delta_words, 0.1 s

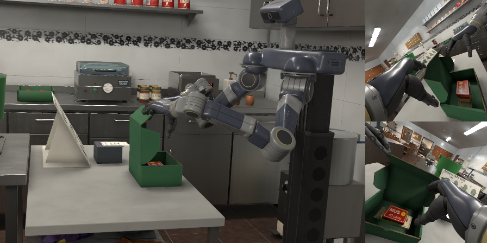R -68 333 2046, -32 88 -34, -90 -40 -19, 90, tips 15 -6 125, 21 99 126, 4 99 126, -13 100 122, -28 100 105. L -67 298 1810, -31 79 53, 58 60 -55, 96, tips 15 12 123, 21 -102 125, 4 -106 126, -12 -107 121, -27 -101 104. Base. Camera 544, 1 16 99, 100 -5 0

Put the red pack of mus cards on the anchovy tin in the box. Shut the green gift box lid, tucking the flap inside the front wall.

R left 29 up 9 away 29 tipnear 5 ccw 1 tipright 2t500500500i500500500m500500500r500500500l500500500 L left 5 down 1 away 7t500500501i500496498m500500500r500500500l500498499 B500500500
